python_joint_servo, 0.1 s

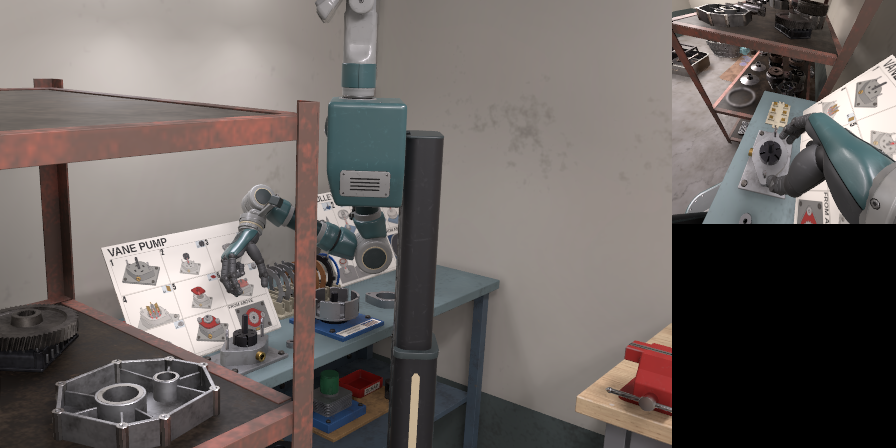R joints -13 11 -5 133 47 -95 -10, 288 -34 167, -35 29 -89, 73 68 -7, 59, tips 15 10 124, 23 84 126, 6 83 125, -10 40 66, -21 39 59. Torso joints 899. Base. Camera 49 1605 706, 3 -97 -23, -100 -3 3
arm.servo_j([-0.235, 0.198, -0.085, 2.316, 0.827, -1.656, -0.167])
arm.gripper.move(0.059)
arm.move_thumb(0.015, 0.010, 0.124)
arm.move_index(0.023, 0.084, 0.126)
arm.move_middle(0.006, 0.083, 0.125)
arm.move_ring(-0.010, 0.040, 0.066)
arm.move_little(-0.021, 0.039, 0.059)
torso.move(0.899)
base.move(0.000, 0.000, 0.000)

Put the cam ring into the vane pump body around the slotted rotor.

arm.servo_j([-0.349, 0.174, 0.131, 2.309, 0.980, -1.636, -0.445])
arm.move_thumb(0.015, 0.009, 0.124)
arm.move_middle(0.006, 0.084, 0.125)
